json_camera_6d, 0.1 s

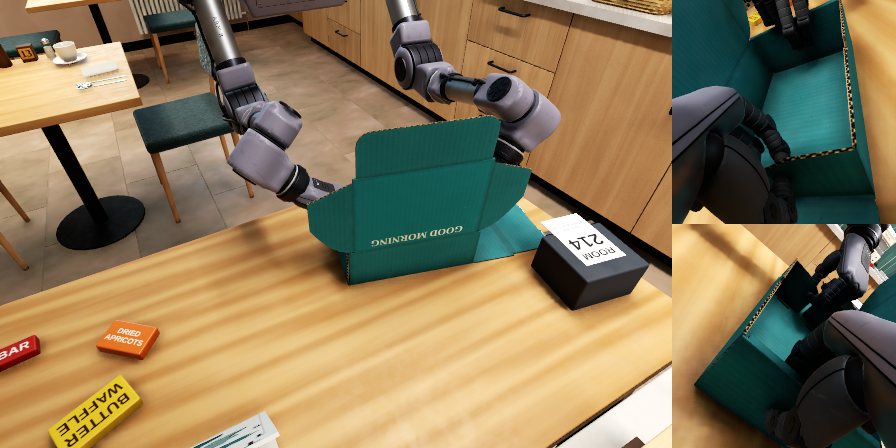R 9 18 773, 19 79 58, 97 -26 4, 12, tips 14 33 123, 22 59 124, 5 61 124, -12 43 53, -28 40 51. L 235 -15 804, -8 71 70, 78 -39 49, 0, tips 13 -37 109, 21 -49 109, 5 -45 62, -12 -43 55, -28 -40 50. Base. Camera 567, -4 -75 -66
{"right": {"position": [0.009, 0.018, 0.773], "rotation": [-0.179, -0.550, 0.815, 0.966, -0.256, 0.040], "gripper": 0.012, "thumb": [0.014, 0.033, 0.123], "index": [0.022, 0.059, 0.124], "middle": [0.005, 0.061, 0.124], "ring": [-0.012, 0.043, 0.053], "little": [-0.028, 0.040, 0.051]}, "left": {"position": [0.235, -0.015, 0.804], "rotation": [-0.619, -0.582, 0.528, 0.782, -0.390, 0.487], "gripper": 0.000, "thumb": [0.013, -0.037, 0.109], "index": [0.021, -0.049, 0.109], "middle": [0.005, -0.045, 0.062], "ring": [-0.012, -0.043, 0.055], "little": [-0.028, -0.040, 0.050]}, "base": [0.000, 0.000, 0.000]}

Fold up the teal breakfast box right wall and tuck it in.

{"right": {"position": [0.005, 0.028, 0.788], "rotation": [-0.180, -0.590, 0.787, 0.968, -0.248, 0.036], "gripper": 0.000, "thumb": [0.016, 0.042, 0.120], "index": [0.022, 0.060, 0.124], "middle": [0.005, 0.061, 0.124], "ring": [-0.012, 0.045, 0.058], "little": [-0.028, 0.040, 0.051]}, "left": {"position": [0.232, -0.012, 0.813], "rotation": [-0.616, -0.600, 0.510, 0.783, -0.394, 0.482], "gripper": 0.000, "thumb": [0.025, -0.063, 0.091], "index": [0.020, -0.027, 0.088], "middle": [0.005, -0.045, 0.063], "ring": [-0.012, -0.043, 0.056], "little": [-0.027, -0.040, 0.051]}, "base": [0.000, 0.000, 0.000]}
